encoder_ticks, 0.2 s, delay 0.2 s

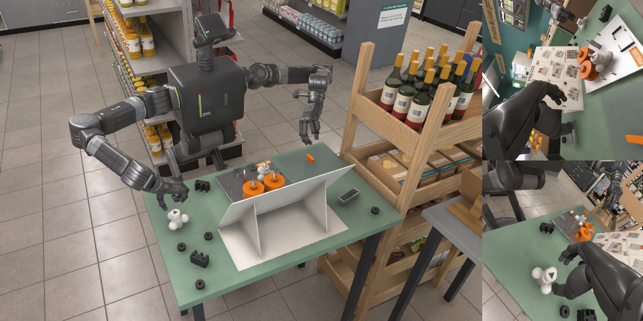R joints 111 64 -108 87 134 -84 -86, 432 -319 111, 0 0 -100, -26 97 0, 48, tips 15 16 125, 24 78 125, 7 79 126, -10 41 66, -22 39 60. L joints 44 80 -23 130 90 -55 -28, 418 256 173, 48 4 -88, -37 92 -16, 45, tips 15 -17 125, 24 -77 126, 6 -77 125, -9 -40 66, -22 -40 59. Torso joints 260. Base. Camera 1319 -508 992, -70 35 -63, 46 89 -1
3306,2777,819,3038,3578,1092,1068,48,15,16,125,24,78,125,7,79,126,-10,41,66,-22,39,60,2543,2959,1787,3530,3071,1417,1724,45,15,-17,125,24,-77,126,6,-77,125,-9,-40,66,-22,-40,59,260,0,0,2048

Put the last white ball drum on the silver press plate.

3293,2777,819,3041,3574,1104,1062,46,15,18,125,24,77,125,7,77,126,-10,41,66,-21,39,60,2543,2958,1787,3530,3071,1417,1724,45,15,-17,125,24,-76,125,6,-77,125,-9,-40,66,-21,-40,59,260,0,0,2048
